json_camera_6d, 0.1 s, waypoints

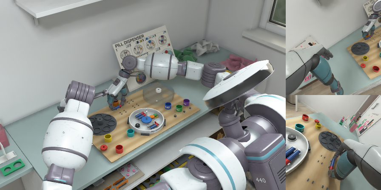R -142 57 1804, 1 81 59, -78 37 -50, 26, tips 21 26 153, 22 91 155, 9 54 88. L -267 117 1289, 0 80 59, 65 45 -61, 119, tips 22 14 152, 30 -130 154, 6 -130 154. Base. Camera 1147, 0 -80 -59
{"right": {"position": [-0.142, 0.057, 1.804], "rotation": [0.628, 0.453, -0.633, -0.778, 0.374, -0.504], "gripper": 0.026, "thumb": [0.021, 0.026, 0.153], "index": [0.022, 0.091, 0.155], "middle": [0.009, 0.054, 0.088]}, "left": {"position": [-0.267, 0.117, 1.289], "rotation": [0.760, -0.386, 0.522, 0.650, 0.450, -0.612], "gripper": 0.119, "thumb": [0.022, 0.014, 0.152], "index": [0.030, -0.130, 0.154], "middle": [0.006, -0.130, 0.154]}, "base": [0.000, 0.000, 0.000]}

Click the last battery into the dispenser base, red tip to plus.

{"right": {"position": [-0.132, 0.039, 1.778], "rotation": [0.637, 0.456, -0.622, -0.771, 0.383, -0.509], "gripper": 0.012, "thumb": [0.022, 0.038, 0.151], "index": [0.023, 0.080, 0.153], "middle": [0.009, 0.054, 0.082]}, "left": {"position": [-0.267, 0.117, 1.290], "rotation": [0.760, -0.386, 0.522, 0.650, 0.450, -0.612], "gripper": 0.119, "thumb": [0.022, 0.014, 0.152], "index": [0.030, -0.130, 0.154], "middle": [0.006, -0.130, 0.154]}, "base": [0.001, 0.000, -0.001]}
